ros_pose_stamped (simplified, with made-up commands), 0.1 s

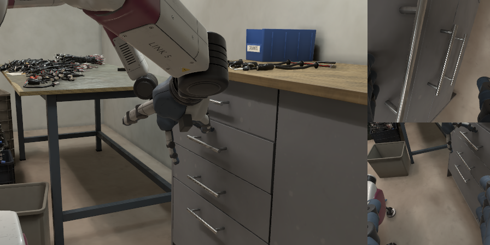R 515 -253 220, 17 85 -50, 98 -21 -1, 126, tips 0 -75 145, 23 74 147, 0 74 147, -23 74 147. L 788 156 38, 58 -19 -79, -82 -15 -56, 126, tips 0 76 145, 23 -77 146, 0 -77 145, -23 -76 146. Camera 192 -944 376, 45 87 -21, 89 -46 1
right_pose: {position: {x: 0.5148, y: -0.2534, z: 0.2200}, orientation: {x: -0.673, y: -0.543, z: -0.386, w: 0.320}}
right_gripper: {position: 0.1261}
right_thumb: {thumb_x: 0.0000, thumb_y: -0.0753, thumb_z: 0.1451}
right_index: {index_x: 0.0230, index_y: 0.0736, index_z: 0.1467}
right_middle: {middle_x: 0.0000, middle_y: 0.0736, middle_z: 0.1467}
right_ring: {ring_x: -0.0230, ring_y: 0.0736, ring_z: 0.1467}
left_pose: {position: {x: 0.7883, y: 0.1563, z: 0.0385}, orientation: {x: -0.699, y: 0.639, z: -0.294, w: 0.131}}
left_gripper: {position: 0.1261}
left_thumb: {thumb_x: 0.0000, thumb_y: 0.0758, thumb_z: 0.1449}
left_index: {index_x: 0.0230, index_y: -0.0766, index_z: 0.1456}
left_middle: {middle_x: 0.0000, middle_y: -0.0767, middle_z: 0.1454}
left_ring: {ring_x: -0.0230, ring_y: -0.0763, ring_z: 0.1456}

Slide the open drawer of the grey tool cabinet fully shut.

right_pose: {position: {x: 0.5147, y: -0.2535, z: 0.2198}, orientation: {x: -0.673, y: -0.543, z: -0.386, w: 0.320}}
left_pose: {position: {x: 0.7924, y: 0.1560, z: 0.0374}, orientation: {x: -0.698, y: 0.639, z: -0.295, w: 0.134}}
left_index: {index_x: 0.0230, index_y: -0.0760, index_z: 0.1461}
left_middle: {middle_x: 0.0000, middle_y: -0.0746, middle_z: 0.1464}
left_ring: {ring_x: -0.0230, ring_y: -0.0741, ring_z: 0.1467}
